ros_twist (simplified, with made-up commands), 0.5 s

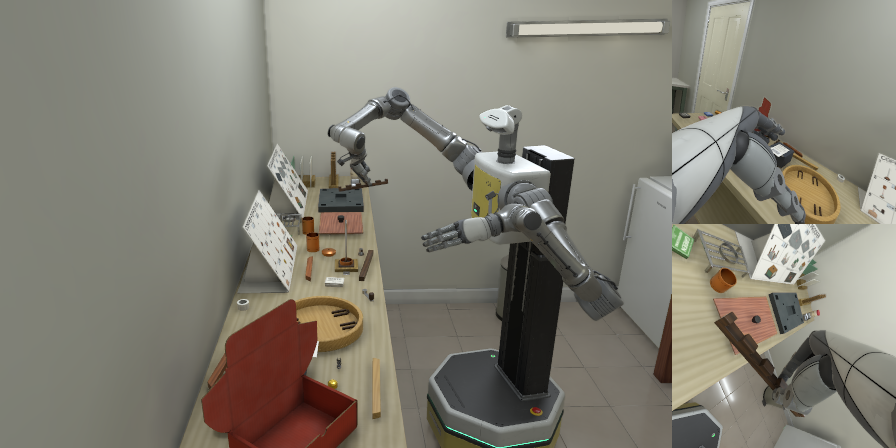R 503 -267 268, -51 8 -86, 11 -98 -15, 2, tips 16 37 134, 17 62 135, 7 48 68, -11 47 60. L 478 430 310, 70 -51 -50, -69 -67 -28, 104, tips 9 10 133, 25 -112 135, 6 -113 135, -11 -113 131. Base. Camera 1032 1825 948, -17 -91 -37, -98 19 -2

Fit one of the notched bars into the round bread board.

right_twist: {linear: {x: 0.001, y: 0.002, z: 0.000}, angular: {x: 0.00, y: 0.00, z: 0.00}}
right_gripper: {position: 0.000}
right_thumb: {thumb_x: 0.000, thumb_y: 0.000, thumb_z: 0.000}
right_index: {index_x: 0.000, index_y: 0.000, index_z: 0.000}
right_middle: {middle_x: 0.000, middle_y: 0.000, middle_z: 0.000}
right_ring: {ring_x: 0.000, ring_y: 0.000, ring_z: 0.000}
left_twist: {linear: {x: 0.001, y: 0.002, z: -0.001}, angular: {x: 0.00, y: 0.00, z: 0.00}}
left_gripper: {position: 0.104}
left_thumb: {thumb_x: 0.000, thumb_y: 0.000, thumb_z: 0.000}
left_index: {index_x: 0.000, index_y: 0.000, index_z: 0.000}
left_middle: {middle_x: 0.000, middle_y: 0.000, middle_z: 0.000}
left_ring: {ring_x: 0.000, ring_y: 0.000, ring_z: 0.000}
cmd_vel: {linear: {x: 0.070, y: 0.137}, angular: {z: 0.000}}
